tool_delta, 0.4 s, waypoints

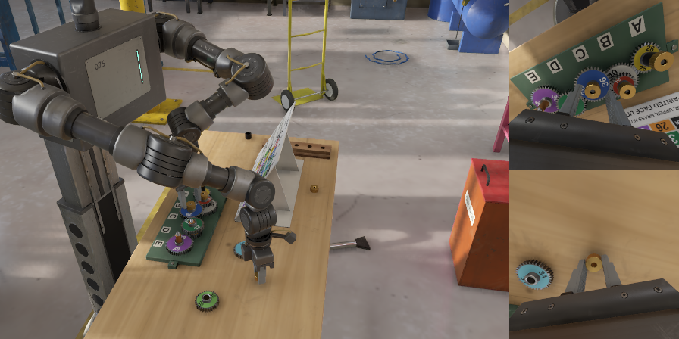R -10 962 893, 0 100 0, 28 0 -96, 28. L -223 899 1148, 0 100 0, 75 0 67, 44. Base. Camera 988, -1 56 83, 100 2 0

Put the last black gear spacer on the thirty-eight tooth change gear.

R460435459500500425473 L520567480500500479499 B500500499
